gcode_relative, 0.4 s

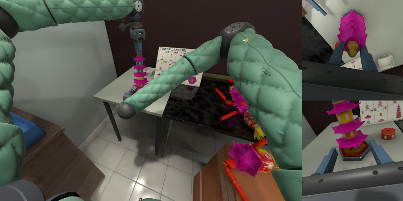R 672 180 103, 99 -1 -15, -1 -100 0, 74. L 796 190 306, 0 -1 -100, 82 57 0, 37. Camera 147 16 476, 76 11 -64, 15 -99 0

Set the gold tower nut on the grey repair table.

T2 G91 G1 X-0.7 Y0.3 Z-0.1 A0.3 B-0.1 C-47.0 S36.9
